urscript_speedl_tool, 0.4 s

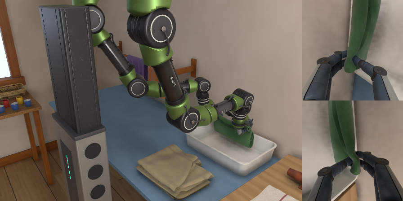R 469 664 1212, 48 70 53, 57 -71 42, 5, tips 0 -6 142, 12 15 147, -12 15 147. L 358 664 1361, 65 70 30, -57 71 -42, 4, tips 0 6 142, 12 -15 148, -12 -15 147. Base. Camera 811, -1 38 93, 100 3 0

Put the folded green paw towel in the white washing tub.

speedl(in_tool([-0.001, -0.004, 0.005, 0.01, 0.00, 0.00]), a=5) # right
rq_move(255) # right
set_thumb([0.000, 0.000, 0.000]) # right
set_index([0.000, 0.000, 0.000]) # right
set_middle([0.000, 0.000, 0.000]) # right
speedl(in_tool([0.000, 0.003, 0.006, 0.00, 0.00, 0.00]), a=5) # left
rq_move(255) # left
set_thumb([0.000, 0.000, 0.000]) # left
set_index([0.000, 0.000, 0.000]) # left
set_middle([0.000, 0.000, 0.000]) # left
set_base([0.000, 0.000, 0.000])
